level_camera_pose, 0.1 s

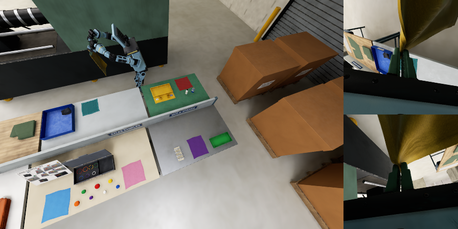R -1291 1260 1867, -58 79 -23, 22 -11 -97, 4. L -1200 1262 1634, -57 79 -21, 80 59 3, 5. Base. Camera 1829, 5 90 44, 100 -6 0
R177815717442579477522489403004 L200816659443579479580559503005 B500500500

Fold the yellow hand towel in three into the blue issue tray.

R177815717443579477522489403006 L200815659443579479580559503006 B523499500
